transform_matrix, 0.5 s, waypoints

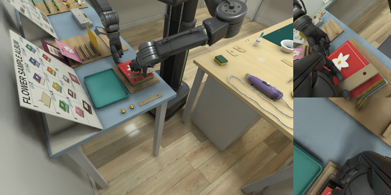R 478 61 844, 28 77 -57, -19 -54 -82, 18, tips 13 24 105, 20 54 105, 5 55 106, -8 34 55, -18 33 50. L 468 231 861, -5 1 -100, 17 98 0, 10, tips 14 -22 91, 15 -52 92, 5 -38 54, -9 -35 48, -18 -34 44. Base. Camera 845 656 1368, -45 -46 -77, -72 69 1
right matrix: 0.942 -0.191 0.275 0.478 -0.335 -0.538 0.774 0.061 0.000 -0.821 -0.571 0.844; gripper: 0.018; thumb: 0.013 0.024 0.105; index: 0.020 0.054 0.105; middle: 0.005 0.055 0.106; ring: -0.008 0.034 0.055; little: -0.018 0.033 0.050
left matrix: -0.983 0.175 -0.055 0.468 0.174 0.985 0.015 0.231 0.056 0.005 -0.998 0.861; gripper: 0.010; thumb: 0.014 -0.022 0.091; index: 0.015 -0.052 0.092; middle: 0.005 -0.038 0.054; ring: -0.009 -0.035 0.048; little: -0.018 -0.034 0.044
base: 0.000 0.000 0.000

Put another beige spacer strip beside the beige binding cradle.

right matrix: 0.939 -0.196 0.282 0.479 -0.343 -0.544 0.766 0.071 0.003 -0.816 -0.578 0.843; thumb: 0.012 0.024 0.104; middle: 0.005 0.054 0.105; little: -0.018 0.033 0.049
left matrix: -0.984 0.175 -0.042 0.478 0.175 0.984 0.006 0.258 0.042 -0.001 -0.999 0.868; gripper: 0.000; thumb: 0.014 -0.025 0.089; index: 0.016 -0.046 0.090; little: -0.018 -0.034 0.045
